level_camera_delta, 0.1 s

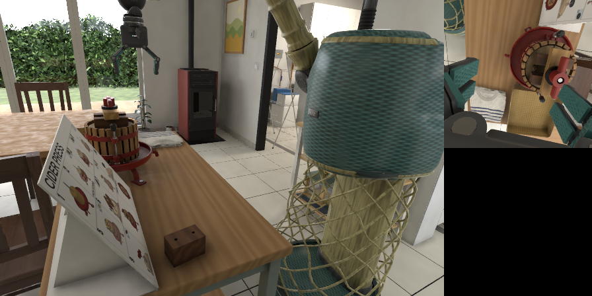R -286 78 901, 1 100 0, -95 1 -31, 112. Camera 1239, 2 35 94, 100 -4 0

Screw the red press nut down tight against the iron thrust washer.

R501499501500500499500
